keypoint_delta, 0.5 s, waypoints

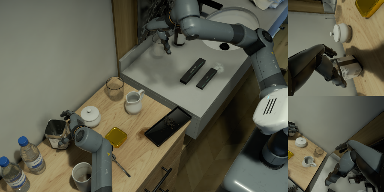R 44 794 888, 0 100 0, -80 0 60, 96, tips 17 -13 122, 29 106 124, 6 107 125, -18 107 121. L -311 1058 675, -76 64 10, -13 1 -99, 93, tips 17 8 123, 28 -99 126, 6 -103 125, -18 -102 121. Camera 1154, 0 78 63, 100 0 0

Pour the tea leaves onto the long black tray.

R500500500 L549412494500501495501501504t500505499i501493498m500496500r500495500
